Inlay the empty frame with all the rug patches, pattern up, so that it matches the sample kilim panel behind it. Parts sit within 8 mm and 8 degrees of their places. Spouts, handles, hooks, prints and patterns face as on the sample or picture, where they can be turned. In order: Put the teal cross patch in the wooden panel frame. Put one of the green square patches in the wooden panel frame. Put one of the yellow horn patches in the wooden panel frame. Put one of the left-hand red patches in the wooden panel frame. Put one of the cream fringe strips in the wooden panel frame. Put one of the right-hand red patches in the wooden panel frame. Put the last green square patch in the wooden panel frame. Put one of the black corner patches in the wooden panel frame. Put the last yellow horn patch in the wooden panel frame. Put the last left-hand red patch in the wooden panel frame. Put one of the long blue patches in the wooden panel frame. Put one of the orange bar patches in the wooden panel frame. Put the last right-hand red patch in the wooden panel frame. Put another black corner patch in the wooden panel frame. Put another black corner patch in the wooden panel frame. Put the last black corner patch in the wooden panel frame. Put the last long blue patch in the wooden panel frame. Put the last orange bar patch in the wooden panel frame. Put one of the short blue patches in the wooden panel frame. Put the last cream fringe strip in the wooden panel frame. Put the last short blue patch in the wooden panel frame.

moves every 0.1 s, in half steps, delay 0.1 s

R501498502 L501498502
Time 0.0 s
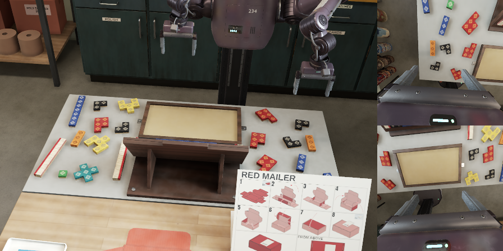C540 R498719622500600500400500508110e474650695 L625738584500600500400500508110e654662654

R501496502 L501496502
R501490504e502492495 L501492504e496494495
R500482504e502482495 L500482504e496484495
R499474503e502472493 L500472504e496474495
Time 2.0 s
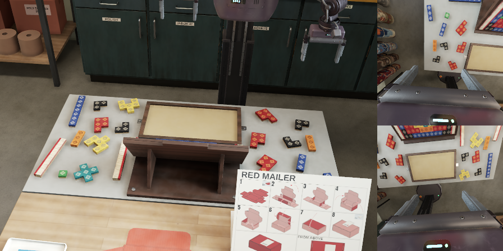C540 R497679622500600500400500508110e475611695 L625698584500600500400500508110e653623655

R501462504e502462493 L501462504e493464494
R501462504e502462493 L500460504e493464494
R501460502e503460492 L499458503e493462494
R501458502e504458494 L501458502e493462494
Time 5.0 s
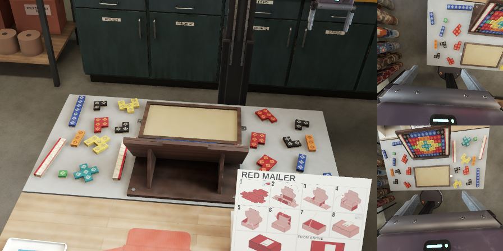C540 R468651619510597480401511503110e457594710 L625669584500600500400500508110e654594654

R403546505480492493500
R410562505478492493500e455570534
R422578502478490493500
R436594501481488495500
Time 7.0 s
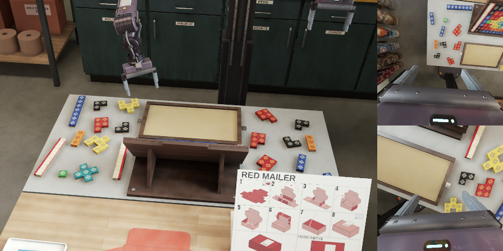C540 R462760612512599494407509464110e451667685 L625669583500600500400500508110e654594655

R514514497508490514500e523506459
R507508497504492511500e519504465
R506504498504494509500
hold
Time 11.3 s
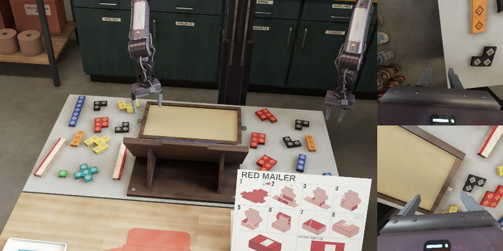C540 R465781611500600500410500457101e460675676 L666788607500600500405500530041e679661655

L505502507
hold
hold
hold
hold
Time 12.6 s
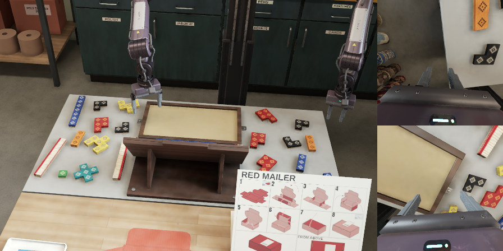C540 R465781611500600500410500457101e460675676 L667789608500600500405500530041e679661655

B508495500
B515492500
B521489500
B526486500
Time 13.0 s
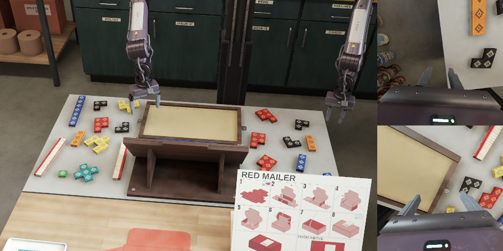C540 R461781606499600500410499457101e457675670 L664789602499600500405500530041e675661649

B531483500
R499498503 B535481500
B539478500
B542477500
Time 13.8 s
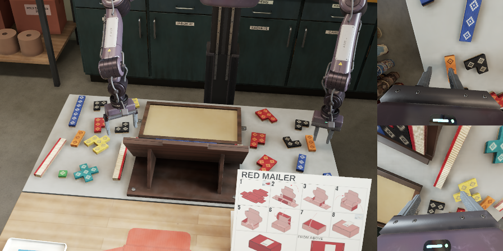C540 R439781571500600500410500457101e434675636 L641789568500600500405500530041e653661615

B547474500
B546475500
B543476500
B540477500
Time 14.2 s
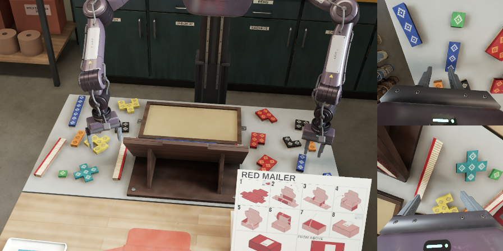C540 R426781552500600500410500457101e421675617 L628789548500600500405500530041e640661596

B537480500
B534482500
B529484500
B523487500
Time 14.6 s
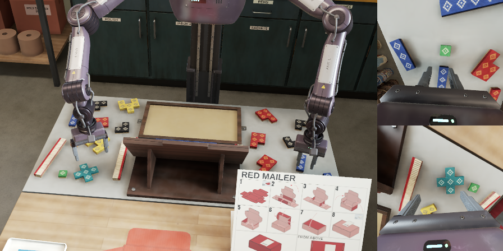C540 R416781537500600500410500457101e411675602 L618789534500600500405500530041e631661581

B518490500
B512493500
B506496500
hold
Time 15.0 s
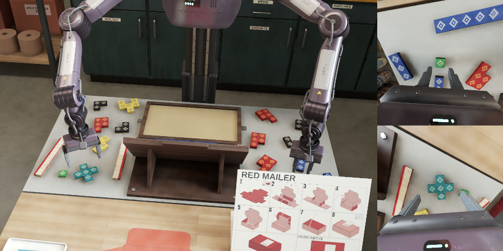C540 R412781532500600500410500457101e408675597 L614789528500600500405500530041e627661576

hold
hold
hold
hold
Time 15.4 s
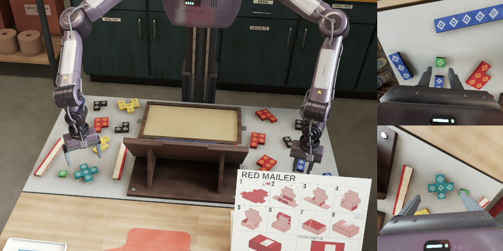C540 R413781532500600500410500457101e408675597 L615788529500600500405500530041e627661576

hold
hold
hold
hold
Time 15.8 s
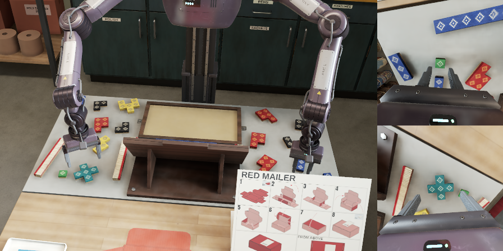C540 R413781532500600500410500457101e408675597 L615789528500600500405500530041e627661576

E508501
E529503
E553506
E564507
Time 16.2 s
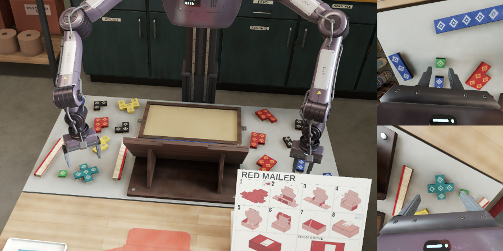C540 R413781532500600500410500457101e408675597 L615789528500600500405500530041e627661576

E553506
hold
hold
hold
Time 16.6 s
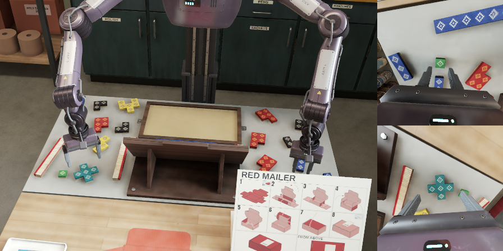C540 R413781532500600500410500457101e408675597 L615789528500600500405500530041e627661576

hold
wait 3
R500502502
R500508502
R500516504
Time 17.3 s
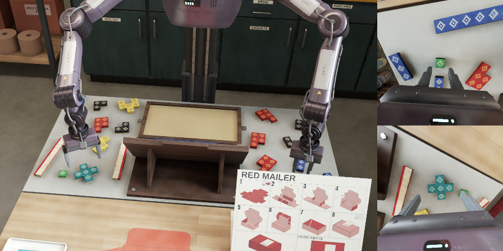C540 R413782532500600500410500457101e408675596 L615789528500600500405500530041e627661576

R498524504
R498530502
R498534502
R500538504
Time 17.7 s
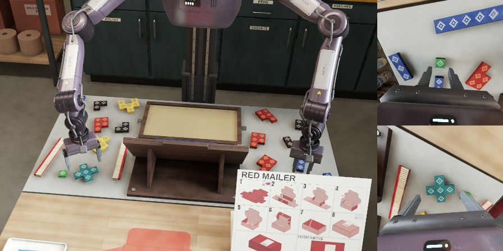C540 R412788532500600500410500457101e412678594 L615789528500600500405500530041e627661576

R500540504
R500538502
R500532502
R500518502
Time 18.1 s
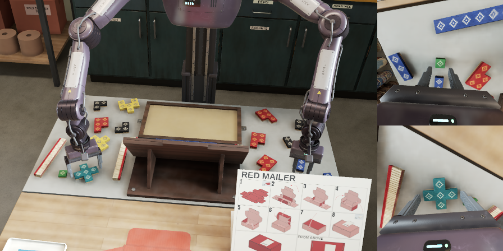C540 R412797532500600500410500457101e418683591 L615789528500600500405500530041e627661576

R500506504500500500485
hold
hold
hold
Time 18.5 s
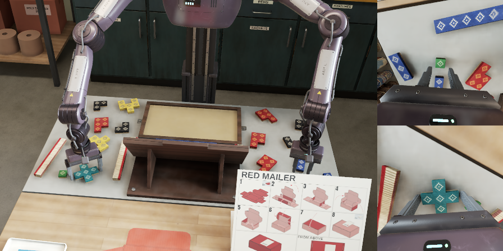C540 R412799532500600500410500457090e419683591 L615789528500600500405500530041e627661576

R500494502
R500486502
R502474504500502500495
R505464508
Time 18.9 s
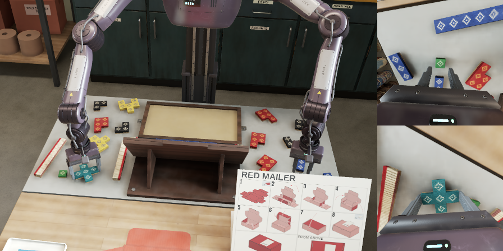C540 R412797532500600500410500457089e417682592 L615789528500600500405500530041e627661576

R509460515
R523464538500504498500
R541470561500508498500
R555474580500512500500
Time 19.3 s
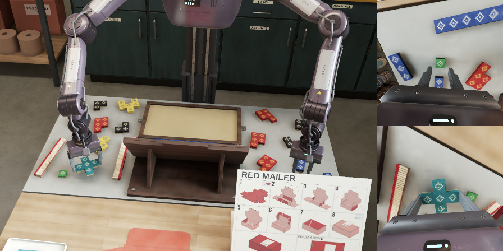C540 R416789537500600500408500460089e407678602 L615789528500600500405500530041e627661576

R565476587500512500500e464484551
R571480589500512498500
R573484586500512498500
R573492584500512500500
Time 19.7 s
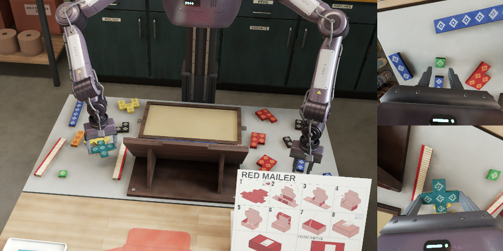C540 R430784556500600500405500469089e399675614 L615789529500600500405500530041e627661576

R575498582502514500500
R581500580502514498500
R582500576500512498500
R586500569500512500500
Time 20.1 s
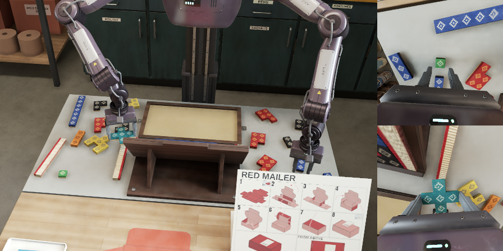C540 R448784574500600500402500479089e399677619 L615789528500600500405500530041e627661576

R591498565500512500500e521532492
R595498559500512500500
R597500554500512498500
R596500552500512498500
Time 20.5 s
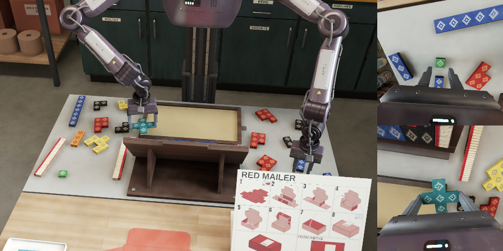C540 R468784587500600500401500488089e405686618 L615789528500600500405500530041e627661576

R598500550500512500500
R600500546500514500500
R600500544500514500500e575560488
R600500542500512500500e582558491
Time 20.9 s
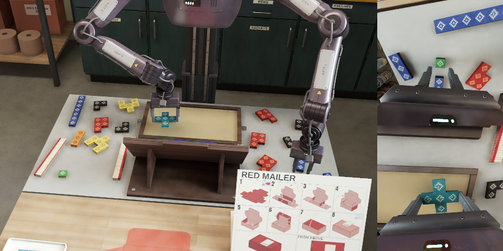C540 R490784598500600500400500499089e419699616 L615789528500600500405500530041e627661576

R596500541500512500500e584554499
R579504534500510500500
R558512525500506500500
R533516517500504500500
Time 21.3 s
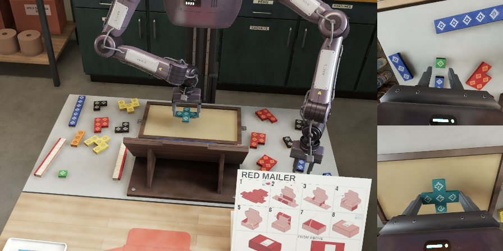C540 R510785606499600500400499507089e435709617 L615789528499600500405499530041e627661576

R513514509
R502512504
R500510500500500498500
hold
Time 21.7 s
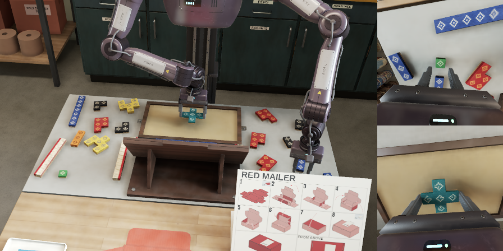C540 R514788607499600500400499508089e436709616 L615789528500600500405500530041e627661576

R498504502
hold
hold
hold
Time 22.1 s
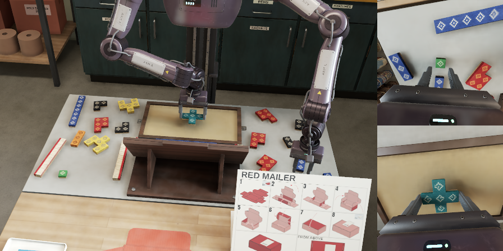C540 R513789607500600500400500508089e436709615 L615789528500600500405500530041e627661576

hold
hold
R496500500
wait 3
R496506502 L496504500
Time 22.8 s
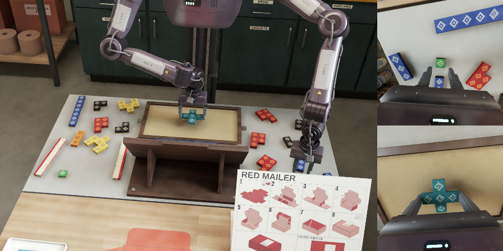C540 R513789607500600500400500508089e436708615 L615789528500600500405500530041e627661576

R494514502 L496508496
R494518502 L496510494
R496518502 L496512494
R498516502 L496520496
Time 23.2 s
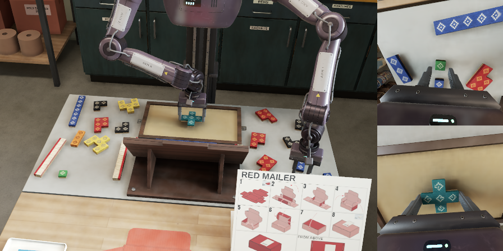C540 R512793607500600500400500508089e435708614 L614791527499600500405499530041e624663574

R500514502 L498528498500498498500
R500510502 L498528498
R498506502 L498520502
L498510502
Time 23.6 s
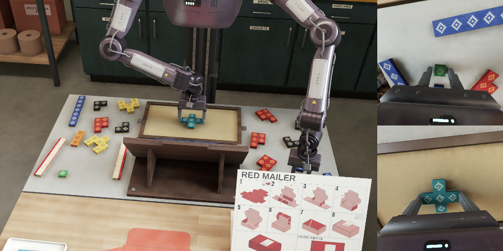C540 R513795607500600500400500508089e435708613 L614798526500600500404500530041e620668573

R498502502500500500512 L498504502498500500484
hold
hold
hold
